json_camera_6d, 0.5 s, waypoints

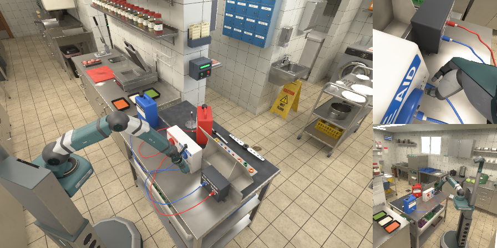R -2 281 1330, 10 17 98, 45 87 -20, 11, tips 15 28 125, 16 65 126, 6 43 73. Base. Camera 1138, 1 -77 -64
{"arm": {"position": [-0.002, 0.281, 1.330], "rotation": [0.887, -0.463, -0.006, 0.453, 0.870, -0.196], "gripper": 0.011, "thumb": [0.015, 0.028, 0.125], "index": [0.016, 0.065, 0.126], "middle": [0.006, 0.043, 0.073]}, "base": [0.000, 0.000, 0.000]}

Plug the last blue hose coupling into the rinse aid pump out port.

{"arm": {"position": [-0.018, 0.288, 1.330], "rotation": [0.814, -0.509, -0.281, 0.472, 0.860, -0.192], "gripper": 0.012, "thumb": [0.015, 0.027, 0.125], "index": [0.016, 0.066, 0.126], "middle": [0.006, 0.043, 0.074]}, "base": [0.000, 0.000, 0.000]}
